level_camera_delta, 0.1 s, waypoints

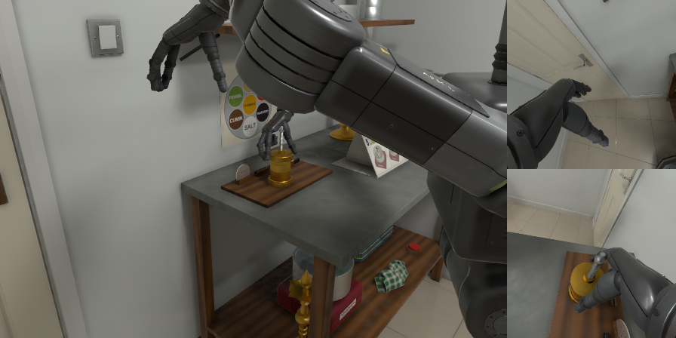R 85 416 1131, 18 93 -31, -87 1 -49, 95, tips 15 -8 124, 24 102 125, 7 102 125, -10 40 66, -22 39 59. L -112 121 692, 0 100 0, 97 0 -25, 96, tips 15 12 123, 21 -106 124, 4 -106 125, -13 -107 122, -28 -104 102. Base. Camera 530, 0 38 92, 100 0 0

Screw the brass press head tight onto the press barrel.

R499500500500465500501t500499500i500500500m500501500r500500500l500500500 L500500500500500500500
